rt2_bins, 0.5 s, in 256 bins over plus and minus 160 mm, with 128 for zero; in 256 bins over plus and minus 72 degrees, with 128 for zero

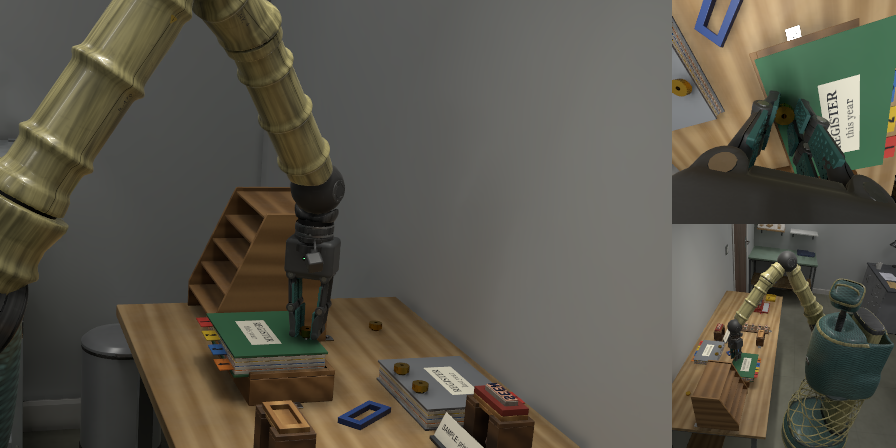R 651 -105 906, 0 0 -100, -69 72 0, 22. Base. Camera -252 -1543 1467, 54 81 -22, 84 -53 7

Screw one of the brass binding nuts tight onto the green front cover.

0 128 128 128 128 128 128 177 128 128 128
